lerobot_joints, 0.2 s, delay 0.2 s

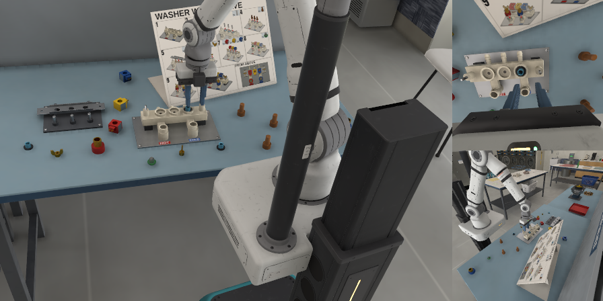R joints -21 23 124 1 34 27, 456 151 100, -1 1 -100, -13 -99 -1, 32. Torso joints 526. Base. Camera -607 564 893, 68 -34 -65, -38 -92 9
{"j1.pos": -20.6, "j2.pos": 22.7, "j3.pos": 123.6, "j4.pos": 1.1, "j5.pos": 34.2, "j6.pos": 26.9, "grip.pos": 29, "t1.pos": 525.8, "forward.pos": 0.0, "left.pos": 0.0, "turn_left.pos": 0.0}

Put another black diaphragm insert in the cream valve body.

{"j1.pos": -19.6, "j2.pos": 19.1, "j3.pos": 139.8, "j4.pos": 3.6, "j5.pos": 24.7, "j6.pos": 23.5, "grip.pos": 29, "t1.pos": 525.7, "forward.pos": -0.1, "left.pos": 0.0, "turn_left.pos": 0.0}
